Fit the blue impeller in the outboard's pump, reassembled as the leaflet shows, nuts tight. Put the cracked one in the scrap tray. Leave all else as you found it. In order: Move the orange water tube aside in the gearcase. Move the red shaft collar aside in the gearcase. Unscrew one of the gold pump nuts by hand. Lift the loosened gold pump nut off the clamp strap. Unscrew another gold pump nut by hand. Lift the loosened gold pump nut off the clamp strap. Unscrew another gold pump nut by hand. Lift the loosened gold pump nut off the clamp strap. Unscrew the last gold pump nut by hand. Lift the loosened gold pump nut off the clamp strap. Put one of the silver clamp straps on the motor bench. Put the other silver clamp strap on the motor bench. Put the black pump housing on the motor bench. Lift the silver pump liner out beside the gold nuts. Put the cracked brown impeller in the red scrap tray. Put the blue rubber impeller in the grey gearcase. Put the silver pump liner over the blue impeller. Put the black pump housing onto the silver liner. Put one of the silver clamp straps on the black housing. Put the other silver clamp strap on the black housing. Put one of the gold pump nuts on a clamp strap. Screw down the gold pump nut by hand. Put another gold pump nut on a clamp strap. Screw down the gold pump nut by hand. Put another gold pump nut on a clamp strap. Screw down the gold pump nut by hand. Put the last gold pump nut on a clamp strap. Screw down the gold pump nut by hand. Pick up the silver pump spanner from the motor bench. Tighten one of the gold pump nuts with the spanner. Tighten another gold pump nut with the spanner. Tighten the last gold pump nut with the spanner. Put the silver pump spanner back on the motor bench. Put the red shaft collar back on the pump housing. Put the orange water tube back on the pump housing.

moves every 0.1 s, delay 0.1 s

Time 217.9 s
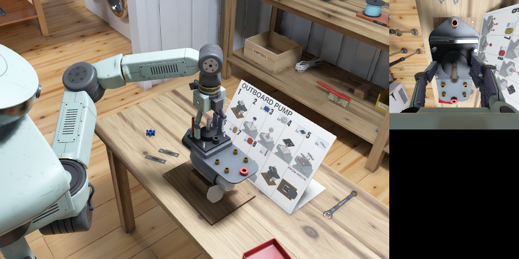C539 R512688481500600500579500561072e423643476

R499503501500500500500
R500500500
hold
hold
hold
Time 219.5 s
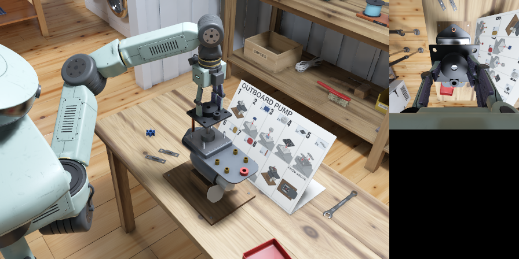C539 R511667483500600500579500562056e426634472

R486508545
R485517552
R484526554
R485532551
R485538549
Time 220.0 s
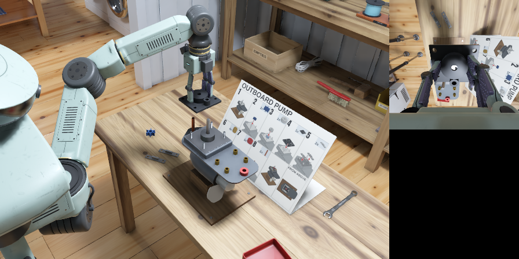C539 R504669505500600499579500562056e425639475

R487542546
R488546541
R489550538
R491554533
R493556528e500533508
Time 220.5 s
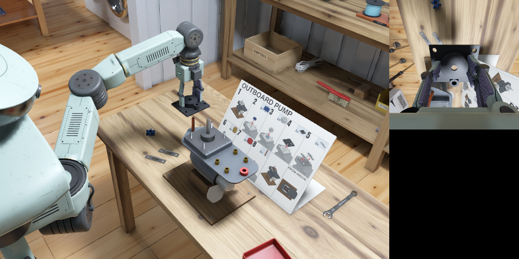C539 R496695532500600499579501562056e425652480

R494558522
R495561518
R497558513
R499555508
R499548504
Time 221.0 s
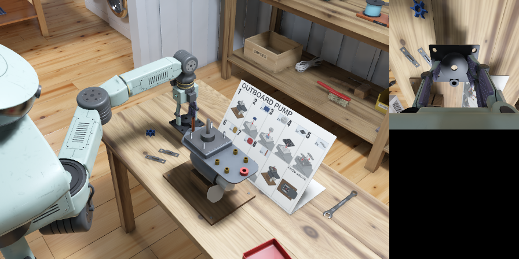C539 R492723543500600499579501562056e425669483

R500537502
R500525501
R500513500
R500506500
hold
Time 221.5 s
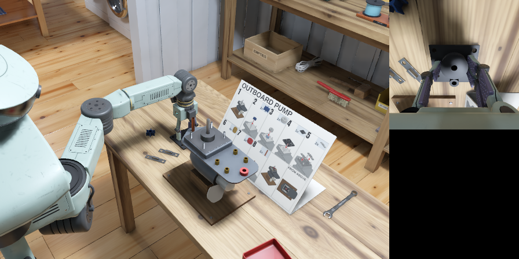C539 R492745545500600500579500562056e425678484

hold
R500500499
hold
R500500500500500500516
hold
hold
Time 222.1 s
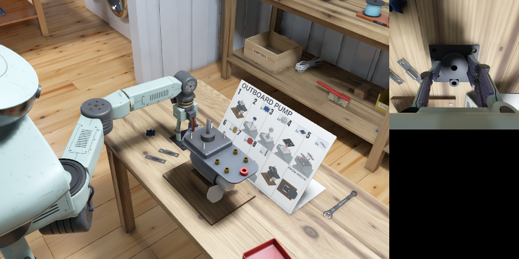C539 R492745545500600500579500562059e425678484

hold
hold
hold
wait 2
R500490500
R500478500500501500500
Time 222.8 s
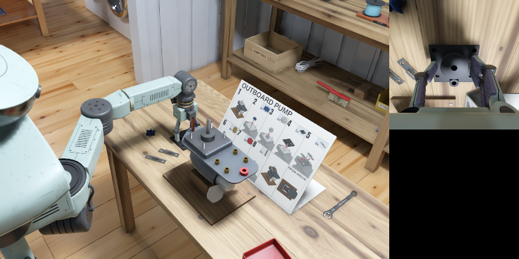C539 R492745545500600500579500562072e425678484

R501466499500507500500
R502460498500514500486
R506451495500520500500
R509443490500525500500
R514441484499527500500
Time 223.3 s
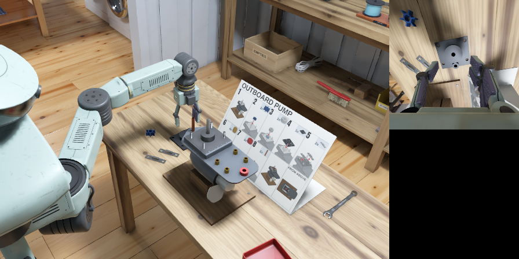C539 R494723543500600501591500541065e426669483

R517442479499528501500
R521446472500528501500
R522451466500527500500
R522457459499528500500
R521461454499528500500
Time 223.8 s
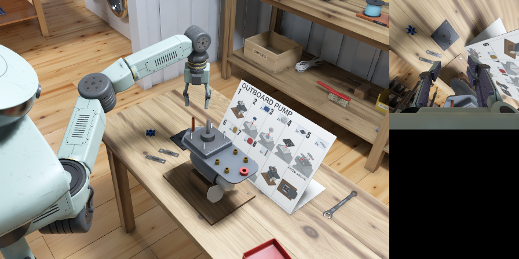C539 R503695531500600501600500495058e430654480

R518468449500528500500
R515473444500528500500
R510479442499527500500
R506486443499525500500
R501493449499522500500e494501501
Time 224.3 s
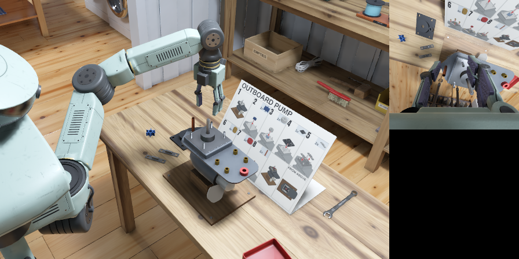C539 R512678499500600501580500441058e430645477

R498499458499519501500
R497504473499513500500
R497507483498508500500
R498505492498503500500
hold
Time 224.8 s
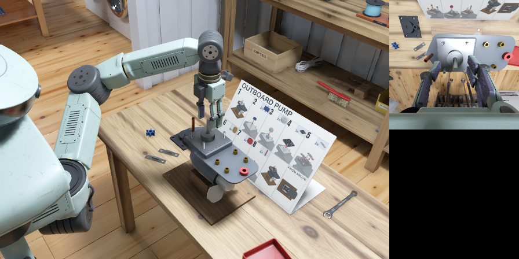C539 R512678482500600500561500421058e426646478

hold
hold
hold
R500509500
R500517500
R500523500
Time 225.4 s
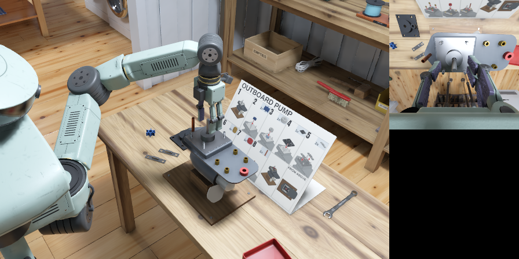C539 R512681481500600500562500421058e426647478

R500525500
R500521500
R500514500
R500507500
hold
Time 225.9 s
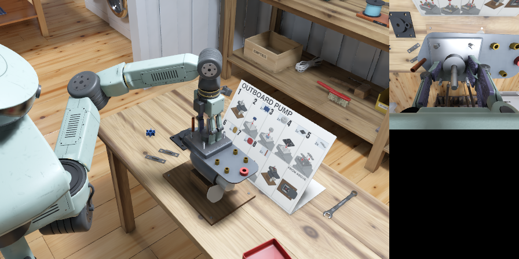C539 R512691481500600500562500421058e424652480

hold
R500500500500500500480
hold
hold
hold
hold
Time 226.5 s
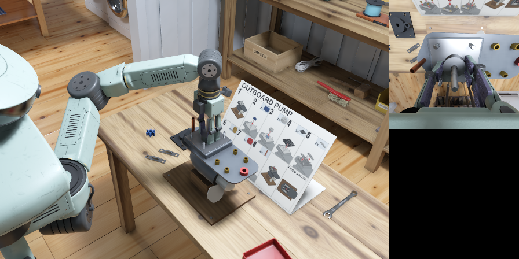C539 R512691482500600500562500421045e424652480

hold
hold
R500500500500500500490
hold
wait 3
R500491500
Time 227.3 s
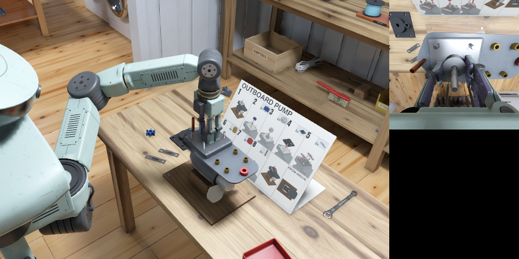C539 R512691482500600500562500421045e424652480

R500481500
R500474500
R500470500
R500468500
R500468500
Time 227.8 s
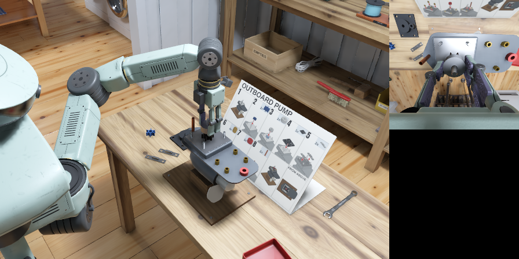C539 R512681482500600500562499421045e425647478

R501471498
R503477496
R507486490
R512497484
R518510477
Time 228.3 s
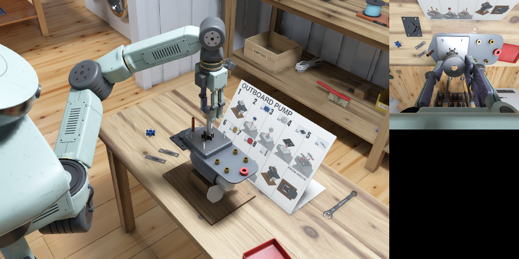C539 R513667480500600500562499421045e429640475

R521520473
R523529470
R523536470
R520538475
R515537481e513518505
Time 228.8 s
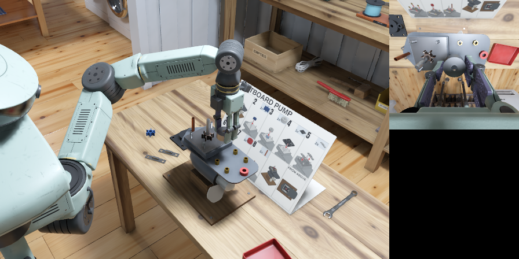C539 R524679465500600500562500421045e438643475

R508532489
R503526496
R500518499
R500512500
R500506501
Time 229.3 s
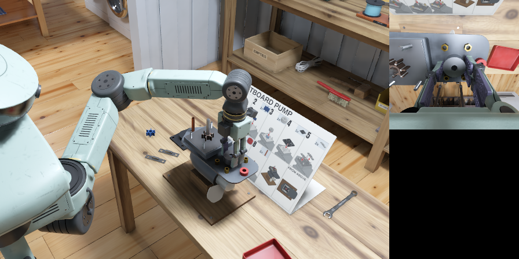C539 R529695459500600500562500421045e442650478

hold
hold
R500500500500500500513
hold
hold
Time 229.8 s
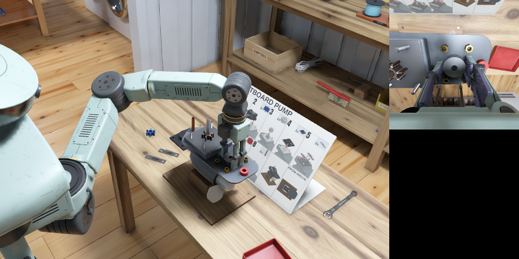C539 R529697460500600500562500421046e442651478

hold
hold
hold
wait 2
R500491500
R499481500
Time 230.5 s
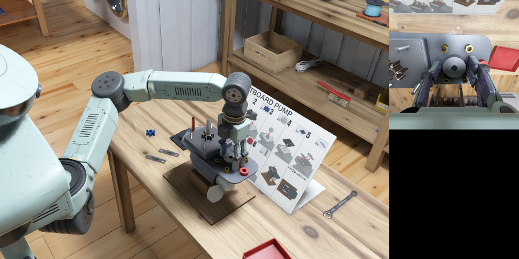C539 R529696460500600500562500421058e442651478

R497472501500496500500
R494467503500491500494
R486467509500486500500
R477471516500483500500
R472480526500481501500
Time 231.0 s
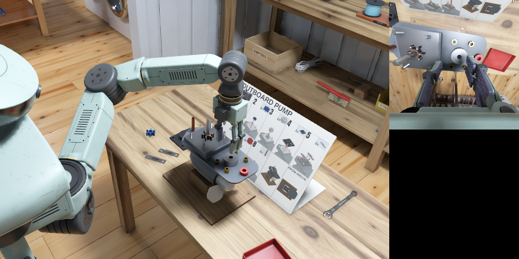C539 R524680462501600500573499432052e439643476

R472488533500481501500
R477496536500482500500
R484502532500485500500
R492506523500490501500
R497506514500494501500
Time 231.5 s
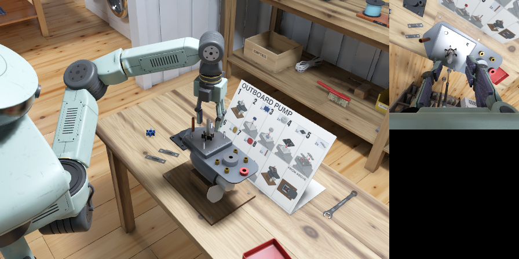C539 R512677479500600500591499459052e425640475

R499504506501497500500
R500502502
hold
hold
hold
R500508500
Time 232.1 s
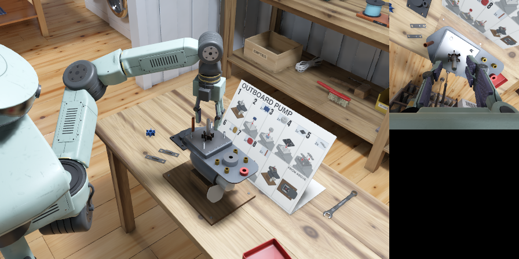C539 R512678482500600500593500462052e424641476

R500517500
R500524500
R500525500e498515506
R500521500
R500514500
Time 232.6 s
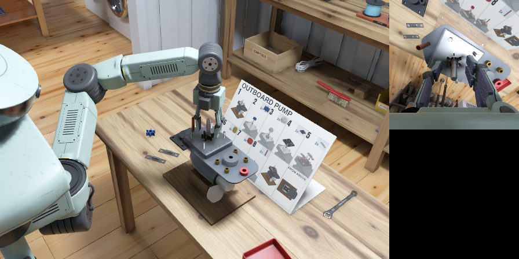C539 R512687481500600500593500462052e423645477

R500507500
hold
hold
R499499500500500500470
hold
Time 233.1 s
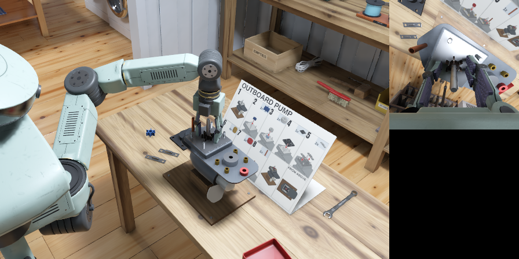C539 R512691482500600500593500462052e423648478

R500500500
hold
hold
hold
hold
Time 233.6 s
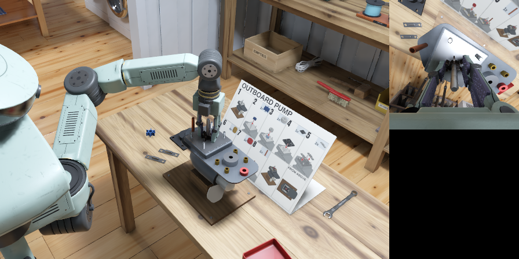C539 R512691481500600500593500462035e423648478

hold
R500491500
R500480500
R500472499
R500470500
R500468500
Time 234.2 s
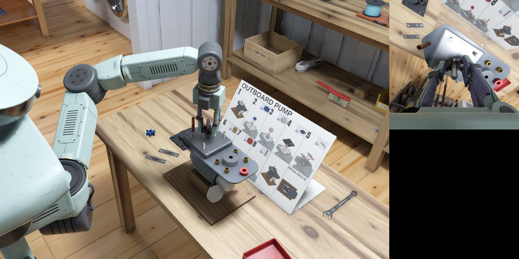C539 R512684481500600500593500462035e424644477

R500469499
R502471497
R504477494
R508487486
R513497476
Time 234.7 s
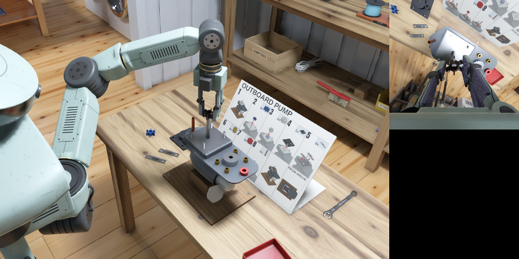C539 R512668480500600500593500462035e427637473

R518507467
R522515460
R524522455
R525525453499500500500
R526529453e529508499
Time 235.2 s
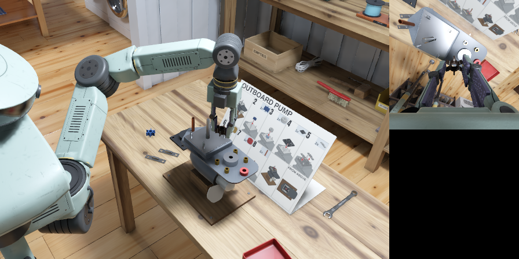C539 R523673462500600501593501462035e436635472

R526531453e535522503
R524532455e535523501
R523532456e535515495
R524533455
R524535455
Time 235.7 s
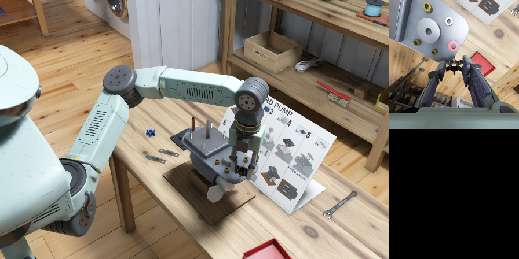C539 R536690437499600500593501462035e455643471

R523537458
R523538458
R522538460
R522540460
R519539465
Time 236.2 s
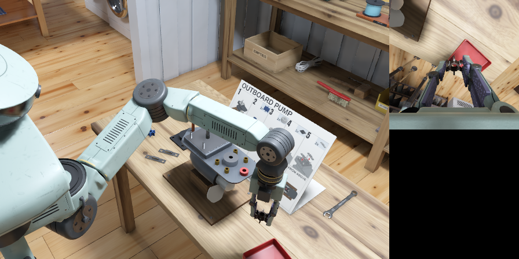C539 R548708415499600500593501462035e475650463

R517538469
R514534476
R509528484
R505521492
R502513497
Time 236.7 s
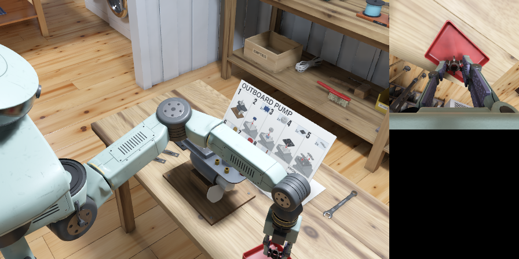C539 R557728398499600500593501462035e488659455

R500507499e501507501
R500502500
hold
hold
hold
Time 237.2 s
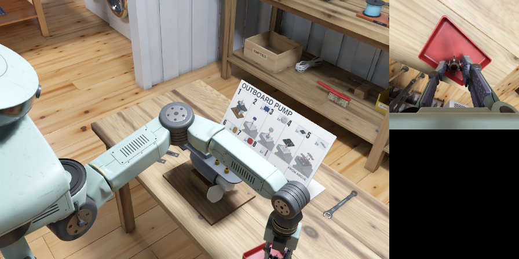C539 R558733397500600500593500462035e489661455

R503505499500499500500
R505511498
R503514498
R501515499
R500518500
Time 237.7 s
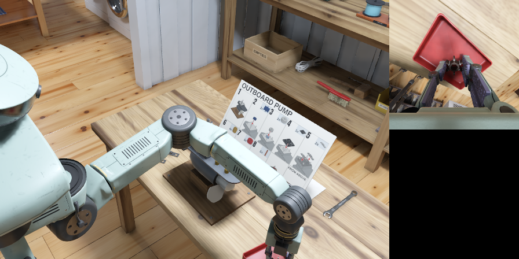C539 R559737396500600500593500463035e491663454

R500520500
R500516500
R500510500
hold
R500501500
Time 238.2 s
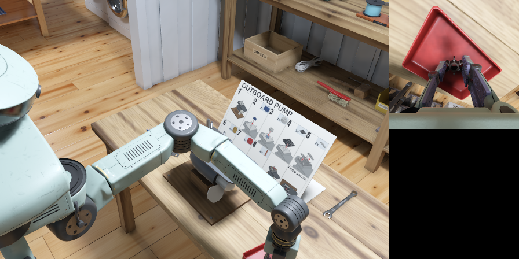C539 R559746396500600500593500463035e492668454

hold
hold
R500500500500500500517
hold
hold
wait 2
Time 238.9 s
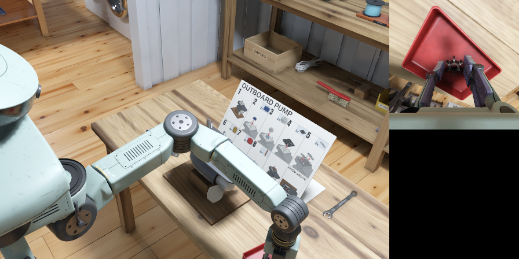C539 R559746396500600500593500463046e492668454

hold
hold
hold
R500490500
R500479500
R499469501
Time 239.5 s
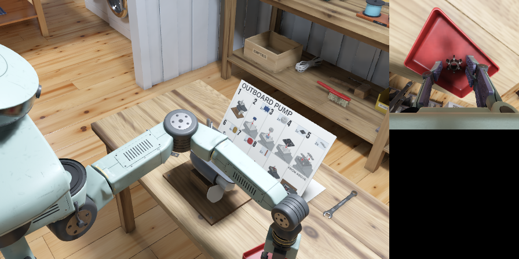C539 R560743396500600500593500463052e491667454

R496464501
R490456505500502500500
R481450510500503500500
R470452517500503501500
R461457523500503501500
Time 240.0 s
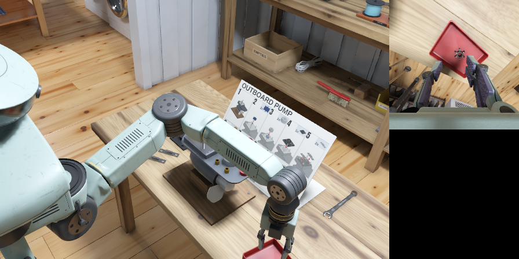C539 R553720399501600500592499460052e485655457

R456464529500503501500e456484527
R453471533500503501500
R453479536500503501500
R452483539500503501500
R452486542500503501500
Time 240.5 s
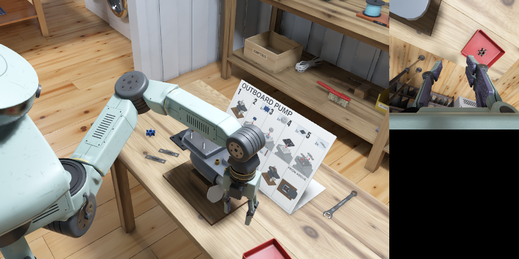C539 R529703416501600500589499455052e460646470

R453490544500503502500e440507518
R455494545500503502500e441513515
R455496548500503501500e438515511
R457498549500503501500e440515506
R459501551500503501500e443516501
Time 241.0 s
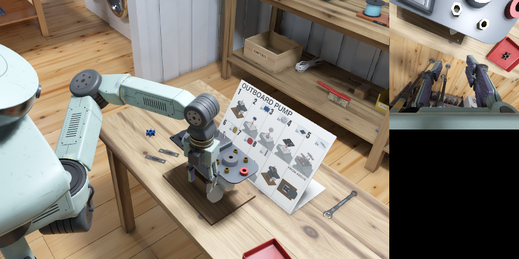C539 R504699440501600500587499450052e426650479

R461503551500503501500e443504493
R463504552500503501500e447501489
R465506554501503501500
R467508554501503501500e460505488
R469510556500503501500e466500487
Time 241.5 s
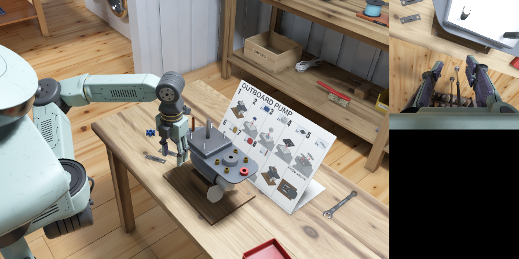C539 R485700466500600500584499445052e396656476

R470510558500503500500e472504489
R473513557501503500500e481512494
R474515558501503500500
R477516558501503500500
R480517558501503500500
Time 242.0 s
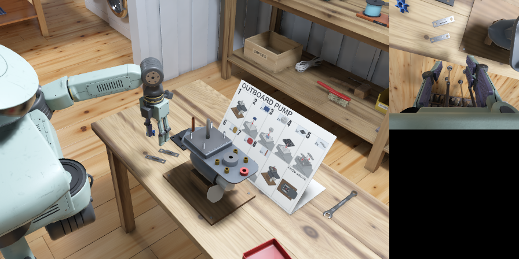C539 R468707499500600499580499440052e383660471

R482520558501502500500
R484522558501502500500
R487525557501503500500
R489528557502503500500
R493531553502503500500
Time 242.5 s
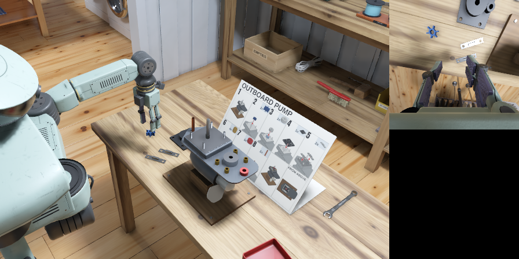C539 R459717528501600499577499436052e387667474

R495533548501503500500
R498533535501503501500
R500530523
R501523512502501500500
R501516505
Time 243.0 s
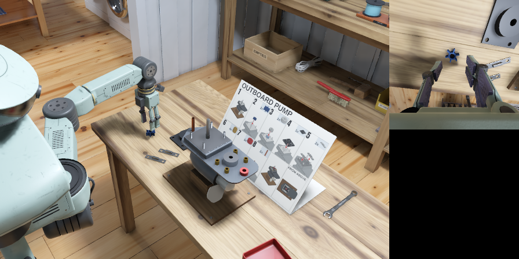C539 R455735550500600499574499433052e399675480

R501508501
hold
R501500500
hold
hold
R500502501500508500500
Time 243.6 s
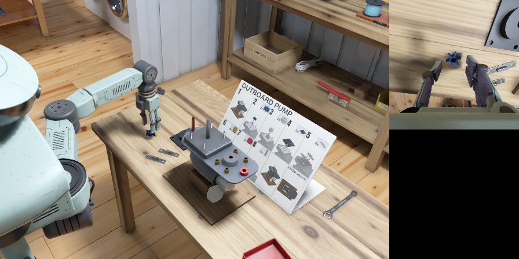C539 R455738551500600500574500432052e399677480

R500503502500516500500
R501504502500520500500
R501505501500520500500
R500510501500513500500
R500515501500505500500
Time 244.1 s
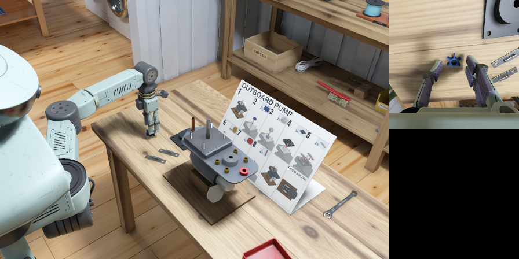C539 R456740552500600500553500415052e400678480

R500517500
R500514500500500500477
R500508500
hold
hold
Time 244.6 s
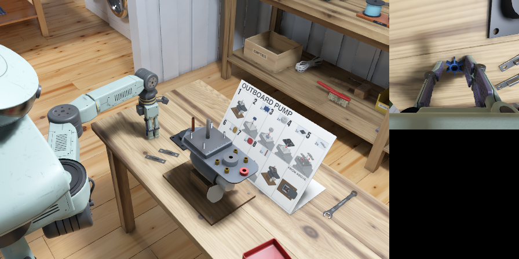C539 R456747552500600500549500413043e401682480

hold
hold
hold
R500500500500500500497
hold
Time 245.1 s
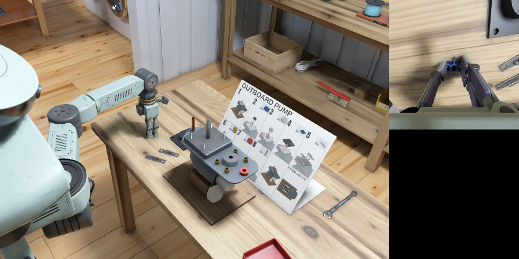C539 R456747552500600500549500413030e401682480

R500500500500500500496
hold
hold
hold
R500491500
R500480499500501500500
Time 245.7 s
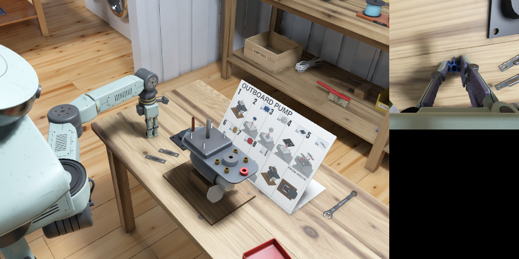C539 R456746552500600500549500413027e401682480

R503468495500503500500
R507460490500504500500
R513454483500504500500
R518451478500504500500
R523450472500505500500
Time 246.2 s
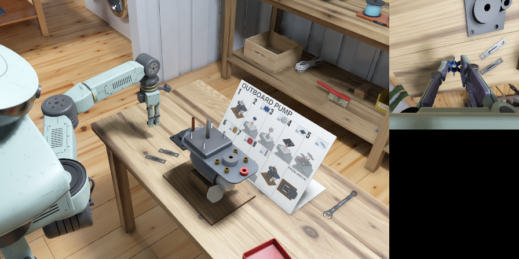C539 R460726546500600501544500410027e399672480

R525452469499506500500e503480498
R526455467499505500500
R528456465499505500500
R529458464499505500500
R530459462499505500500e513467495
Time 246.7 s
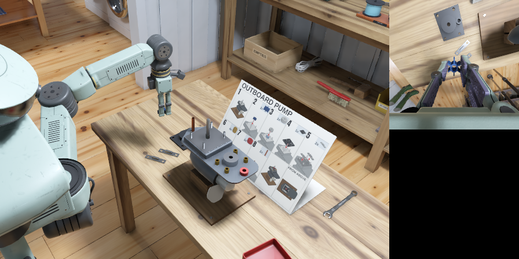C539 R474701529500600501534501406027e400660478

R531461461499506500500e515465493
R532462460499506500500
R532465460499505500500
R532466460500505500500
R533468458500505500500
